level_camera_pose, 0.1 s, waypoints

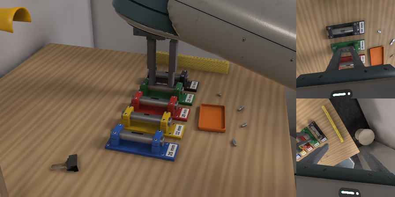R 234 235 932, 0 100 0, 83 0 56, 128. L 35 410 769, 0 100 -1, 96 0 -27, 36. Camera 1259, 0 52 86, 100 0 0
R559559483500600500583500556128 L509603442500600499596500473036

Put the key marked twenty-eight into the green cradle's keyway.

L509601442500600499597500474014
